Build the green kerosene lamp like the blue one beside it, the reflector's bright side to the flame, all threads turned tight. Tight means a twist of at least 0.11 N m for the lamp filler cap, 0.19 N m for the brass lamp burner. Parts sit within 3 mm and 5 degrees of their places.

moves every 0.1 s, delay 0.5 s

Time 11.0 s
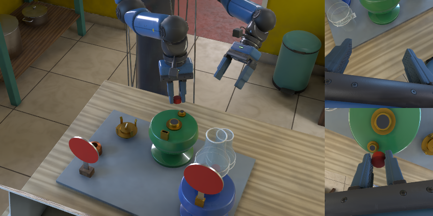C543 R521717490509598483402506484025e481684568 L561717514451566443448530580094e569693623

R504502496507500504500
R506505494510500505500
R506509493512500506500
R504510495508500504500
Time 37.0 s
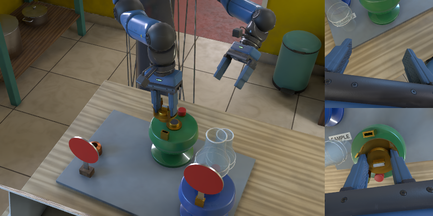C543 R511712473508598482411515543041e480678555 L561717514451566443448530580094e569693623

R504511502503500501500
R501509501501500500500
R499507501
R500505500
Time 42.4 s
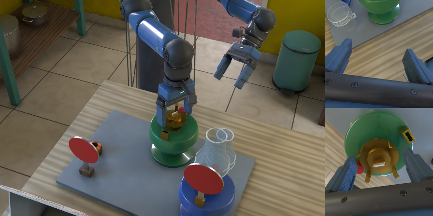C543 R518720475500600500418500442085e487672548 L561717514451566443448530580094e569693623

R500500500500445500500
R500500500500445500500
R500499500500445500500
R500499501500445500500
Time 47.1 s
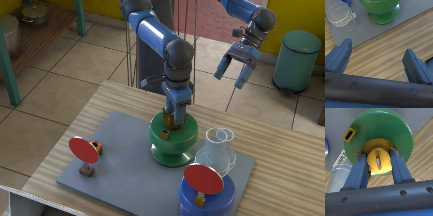C543 R518720475500600500472500596041e487672548 L561717514451566443448530580094e569693623

R500501500500556500500
R500501500500555500500
R500501500500555500500
R500501500500556500500
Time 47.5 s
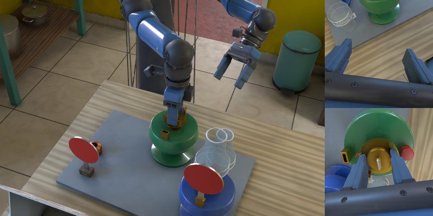C543 R518721475500600500549500587041e487671548 L561717514451566443448530580094e569693623

R500501501500556500500
R500501501500555500500
R501501500500555500500
R501501500500555500500
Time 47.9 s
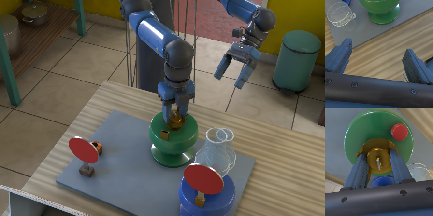C543 R518721475500600500598500521041e487671548 L561717514451566443448530580094e569693623

R501501500500555500500
R501501500500555500500
R501501500500555500500
R501501500500556500500
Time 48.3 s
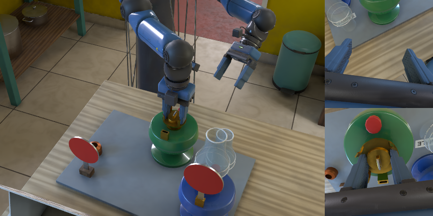C543 R518721475500600500586500448041e487672548 L561717514451566443448530580094e569693623

R501501500500555500500
R501501500500549500500
R501500500500541500500
R501500500500530500500
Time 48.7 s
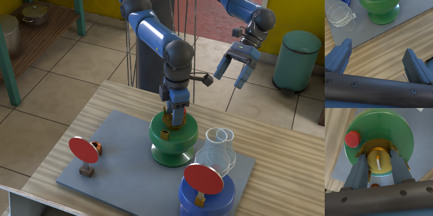C543 R518721475500600500518500402041e487671548 L560717514451566443448530580094e569693623

R501500500500519500510
R501500500500509500506
R501499500500503500500
hold
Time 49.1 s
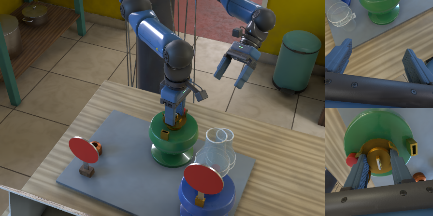C543 R518721475500600500435500424041e487672548 L561717514451566443448530580094e569693623

hold
hold
R499500500500500500538
hold
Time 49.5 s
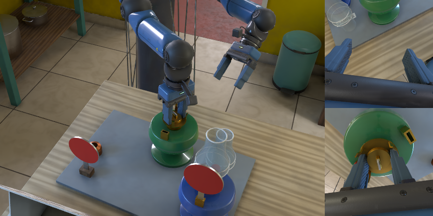C543 R518721475500600500418500442042e487672548 L561717514451566443448530580094e569693623

hold
R500499500
hold
hold
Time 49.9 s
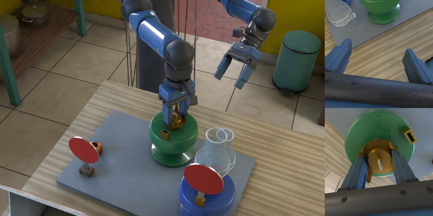C543 R519721475500600500418500442047e487672548 L561717514451566443448530580094e569693623

hold
hold
R500499500500492500500
R500498500500483500500
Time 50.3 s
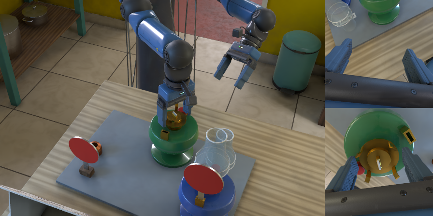C543 R518721475500600500418500442085e487671548 L561717514451566443448530580094e569693623

R500498500500474500500
R500499500500465500500
R500499501500458500500
R500500501500453500500
R500500500500450500500
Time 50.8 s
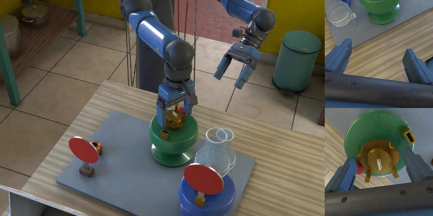C543 R518721475500600500424500435085e487671548 L561717514451566443448530580094e569693623

R500500500500450500500
R500500500500450500500
R500500500500449500500
R499499501501449500500
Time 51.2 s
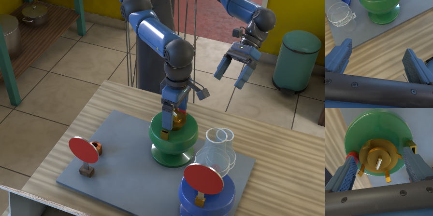C543 R518720475500600500470500404085e487671548 L561717514451566443448530580094e569693623

R499499501501450500500
R500500500500450500500
R500500500500450500500
R500500500500450500500
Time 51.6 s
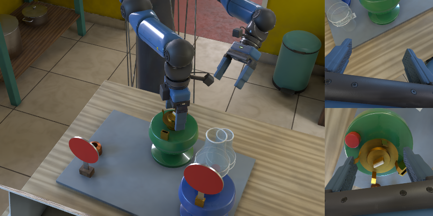C543 R518720475500600500546500411085e487671548 L561717514451566443448530580094e569693623

R500499500500451500500
R500499500500455500500
R500500500500462500500
R500502500500473500500
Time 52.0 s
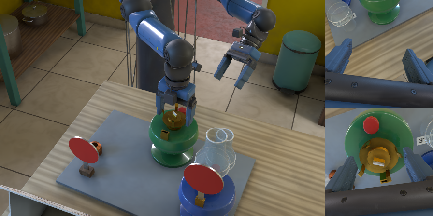C543 R518720475500600500595500469085e487671548 L561717514451566443448530580094e569693623

R500503501500483500460
R500502501500492500460
R500500500500498500460
hold
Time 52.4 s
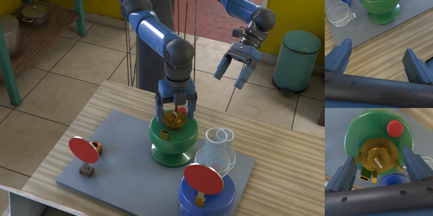C543 R518720475500600500592500538085e487671548 L561717514451566443448530580094e569693623

R500500500500500500460
R500500500500500500460
R500500500500500500460
R500500501500500500460
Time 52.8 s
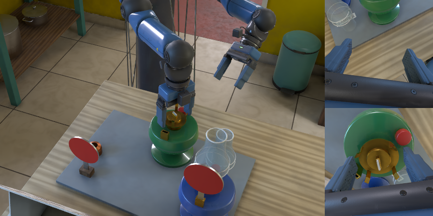C543 R518721475500600500582500558085e487672548 L561717514451566443448530580094e569693623

R500500501500500500490
R500500501500500500490
R500500501500500500490
hold
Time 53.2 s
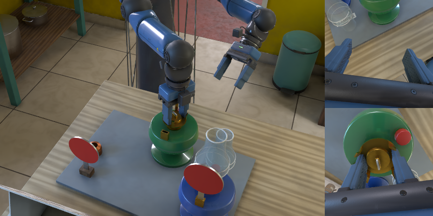C543 R518721475500600500582500558042e487671548 L561717514451566443448530580094e569693623

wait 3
R500501500500508500500
R500501500500517500500
R500501501500526500500
R500502501500535500500
R500502501500543500500
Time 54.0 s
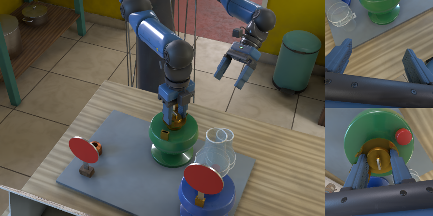C543 R518721475500600500582500558041e487672548 L561717514451566443448530580094e569693623

R500503501500548500500
R500503501500550500500
R500504501500551500500
R501505501501552500500
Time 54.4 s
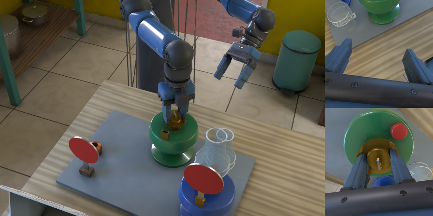C543 R518721475500600500597500523041e487672548 L561717514451566443448530580094e569693623

R501506500500551500500
R501506500500550500500
R501507500500551499500
R501507500500551499500
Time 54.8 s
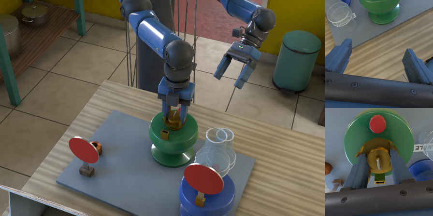C543 R518721475500600500591500460041e487672548 L561717514451566443448530580094e569693623

R501507500500550500500
R501507500500545500500
R501507500500538500500
R501507500500529500500
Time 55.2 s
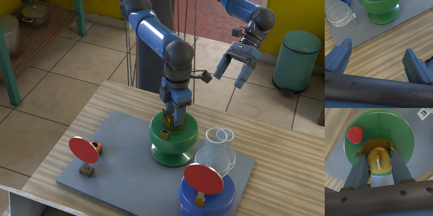C543 R518721475500600500527500404041e487671548 L560717514451566443448530580094e569693623

R501507500500519500500
R501507500500510500500
R500507500500505500500
hold
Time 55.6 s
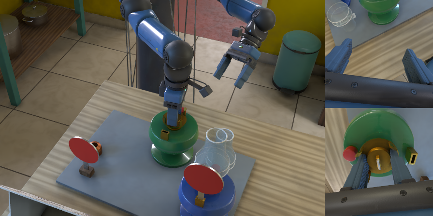C543 R518721475500600500468500405041e487671548 L560717515451566443448530580094e569693623

hold
R501504500500501500510
R501501500
R500500500
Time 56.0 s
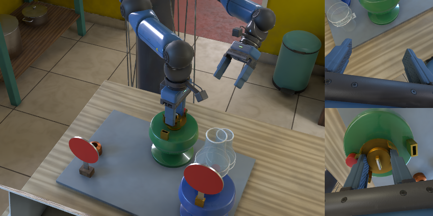C543 R518721475500600500448500415042e487671548 L561717514451566443448530580094e569693623

hold
R500500500500500500500
hold
hold
R500494499
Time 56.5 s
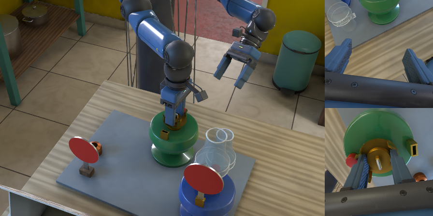C543 R518721475500600500447500415043e487672548 L561717514451566443448530580094e569693623

R500486499
R500478500
R497474500499502499500
R486477499495506498500
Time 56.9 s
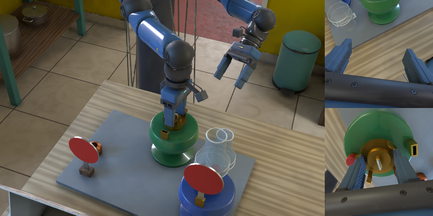C543 R518721475500600500447500415051e487672548 L561717514451566443448530580094e569693623

R473483498491511497514
R460495498488517495500
R452506498487519494500
R450516501489519494500
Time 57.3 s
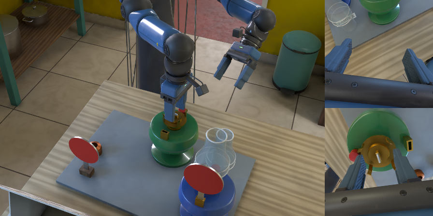C543 R518713475501600499446500416052e487671547 L561717514451566443448530580094e569693623

R452523503492517495500
R455529504494515497500
R457532504496515497500
R457533505498515497500
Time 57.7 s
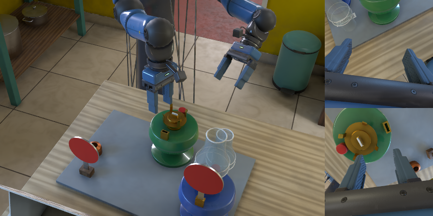C543 R505709474505599484431492428052e480677553 L561717514451566443448530580094e569693623

R456531505498514496500
R457530504498514495500
R460529503498514495500
R468526501498512495500
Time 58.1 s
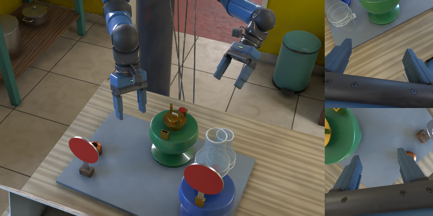C543 R481722476506595471413491452066e468687569 L561717514451566443448530580094e569693623

R477522499498509496500
R487517498499505498500
R495511498
R499505498
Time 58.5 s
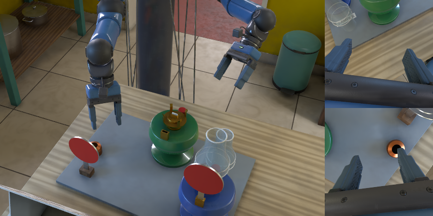C543 R462735477506594467404497472066e462689576 L561717514451566443448530580094e569693623

hold
hold
hold
R500504499
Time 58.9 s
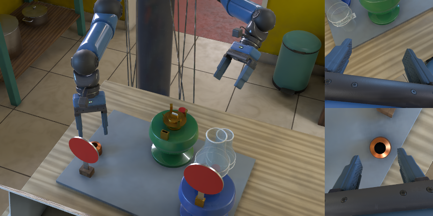C543 R456744477507593465402500481066e460690577 L561717514451566443448530580094e569693623

R500510497
R500516494
R500519493
R501519493
R501516494
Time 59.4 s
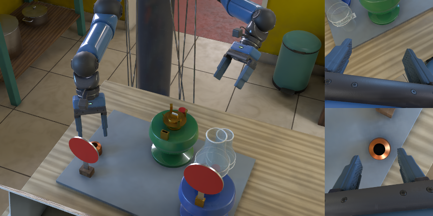C543 R456745476507593465402500481066e460689576 L561717514451566443448530580094e569693623

R501512496
R501507497
R500503498
R500501500
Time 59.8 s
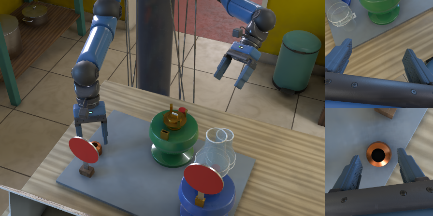C543 R456753473507593465402500481066e460688573 L561717514451566443448530580094e569693623

hold
R500500501500501500476
R500499500
hold
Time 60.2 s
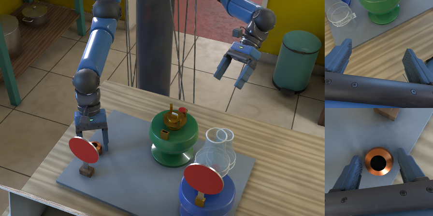C543 R456757472507593465402500481066e460688571 L561717514451566443448530580094e569693623

hold
hold
hold
hold
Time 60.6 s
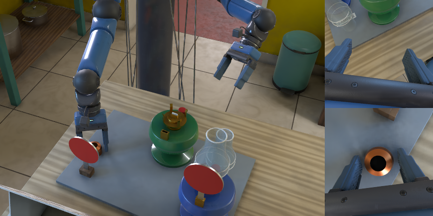C543 R456757472507593465402500482066e460688571 L561717514451566443448530580094e569693623

hold
R500493500
R502484500500499500490
R510473501500496501500
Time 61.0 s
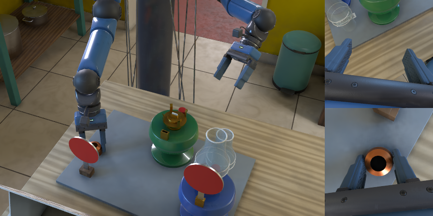C543 R456756472507593465402500481049e460688571 L561717514451566443448530580094e569693623

R520464501500494502500
R530461501500491502500
R537461502501489502500
R539460502501488502500
R538460501501487502500
R537460501501486501500
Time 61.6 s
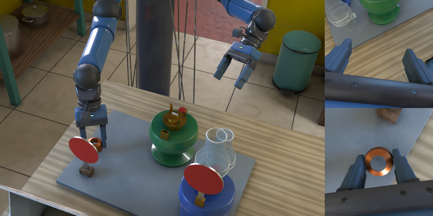C543 R459748472507593465403499478049e462688573 L561717514451566443448530580094e569693623

R537460501501485501500
R539461501501483500500
R543465501501480499500
R546473501501477497500
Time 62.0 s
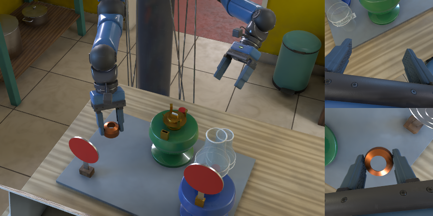C543 R475730473509594467408496462049e466687570 L561717514451566443448530580094e569693623

R547482501501475497500
R541492501501478497500
R532499501501482497500
R519504500500488497500
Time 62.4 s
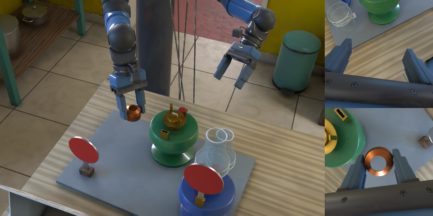C543 R492712473516594471420495440049e471684563 L561717514451566443448530580094e569693623

R509507500500495498500
R503505501500498499500
hold
hold
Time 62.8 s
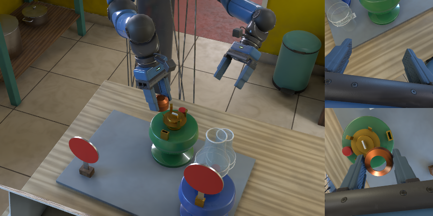C543 R512706474528594480445499416049e476680556 L561717514451566443448530580094e569693623

hold
R504501501
R508504502500499500500
R509509503500498500500
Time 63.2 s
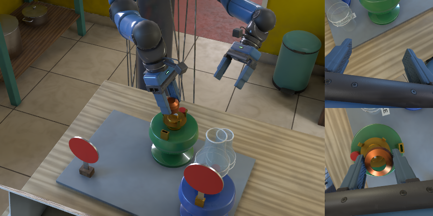C543 R516708474532593483453500412049e476680556 L561717514451566443448530580094e569693623

R507513502
R503515501
R501515501
R500512500
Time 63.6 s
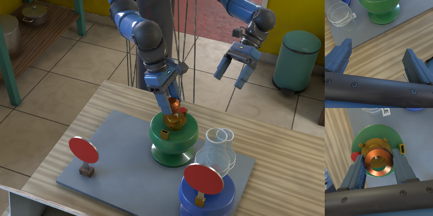C543 R517709474532593483454500411049e477680557 L561717514451566443448530580094e569693623

R499508500
R499506500
R500504500
R500502500
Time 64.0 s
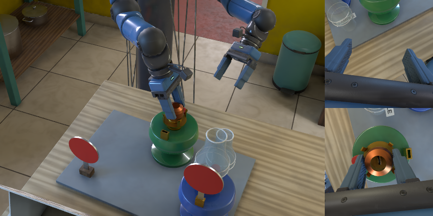C543 R519716475532593484455500411049e477681558 L561717514451566443448530580094e569693623

hold
hold
hold
R500501500
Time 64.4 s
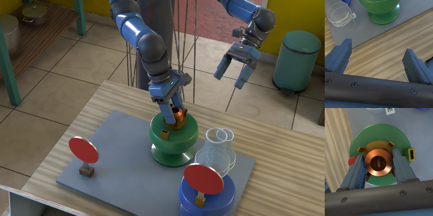C543 R519719475532593484455500411049e477681559 L561717514451566443448530580094e569693623

R500502500500500500510
R500502500
hold
hold
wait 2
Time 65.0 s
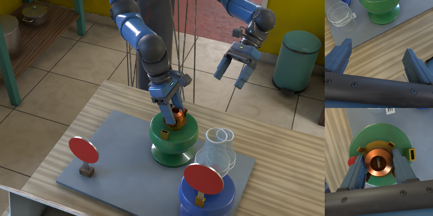C543 R519719475532593484454500411049e477681559 L561717514451566443448530580094e569693623

hold
hold
R498493502
R494485503
